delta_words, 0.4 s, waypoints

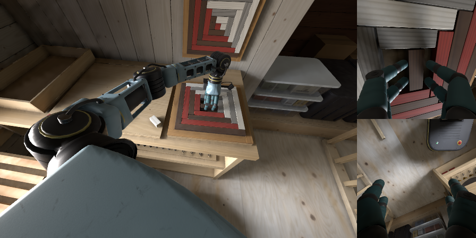R 434 342 -88, 0 100 0, -79 0 61, 112, tips 19 -66 131, 19 66 131, -19 66 131, -19 -66 131. L 162 506 438, -3 97 -24, -10 -25 -96, 31, tips 18 24 130, 19 -23 131, -19 -24 131, -19 24 131. Base. Head 38 55. Camera 552, 0 82 57, 100 0 0

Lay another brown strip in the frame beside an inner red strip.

R right 0t500500500i500500500m500500500r500500500 L left 2 up 3 near 24 tipnear 5 open 3t500501500i500498500m500499500r500501500 B500500500 E499500
